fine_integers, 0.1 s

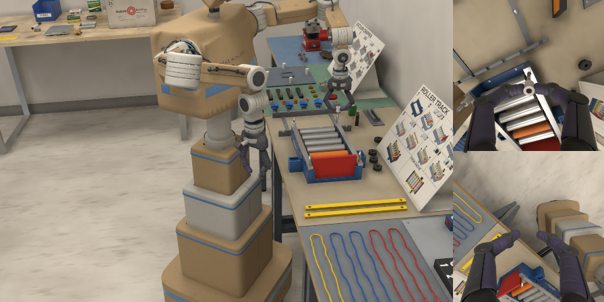R 342 -327 185, 0 0 -100, -98 18 0, 27, tips 0 -22 146, 0 21 147. L 382 305 123, 0 0 -100, 98 21 0, 10, tips 0 15 129, 0 -12 130. Base. Camera 949 -1432 995, -47 73 -50, 86 51 -5
34180,-32720,18545,-20080,24138,6,2714,0,-2225,14580,0,2149,14671,38228,30483,12326,-19756,-24416,24,1019,0,1474,12947,0,-1205,13046,0,0,0

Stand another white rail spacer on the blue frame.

34175,-32714,18547,-20080,24137,7,2725,0,-2245,14616,0,2153,14673,38237,30387,11897,-19757,-24416,23,0,0,507,12373,0,428,12053,-11,9,0
